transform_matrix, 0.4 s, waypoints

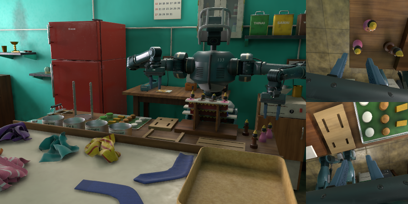R 344 -293 211, 0 0 -100, -1 -100 0, 42. L 409 356 110, 1 0 -100, -18 -98 0, 45. Base. Camera 1822 228 475, -92 -33 -22, -34 94 1
right matrix: 1.000 -0.006 0.002 0.344 -0.006 -1.000 0.003 -0.293 0.002 -0.003 -1.000 0.211; gripper: 0.042
left matrix: 0.983 -0.183 0.007 0.409 -0.183 -0.983 0.001 0.356 0.007 -0.002 -1.000 0.110; gripper: 0.045
base: 0.000 0.000 0.000

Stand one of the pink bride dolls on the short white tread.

right matrix: 1.000 -0.006 0.002 0.344 -0.006 -1.000 0.003 -0.292 0.002 -0.003 -1.000 0.212
left matrix: 0.983 -0.183 0.007 0.417 -0.183 -0.983 0.001 0.353 0.007 -0.003 -1.000 0.047
